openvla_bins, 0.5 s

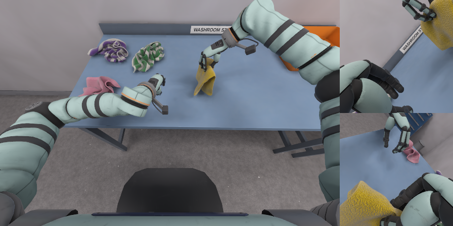R 155 -192 490, 0 48 88, -100 -1 0, 5, tips 13 23 104, 18 40 105, 3 41 106. L -36 -106 479, 12 8 99, -24 97 -5, 23, tips 13 -21 104, 18 -57 105, 3 -56 105. Base. Head 0 49. Camera 1273, 0 -48 -88

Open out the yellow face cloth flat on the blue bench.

129 122 119 128 128 128 0 128 128 128 128 128 128 128 128 128 128 128 128 128 128 128 72 128 128 128 128 128 128 128 128 128 128 128 128 128 128
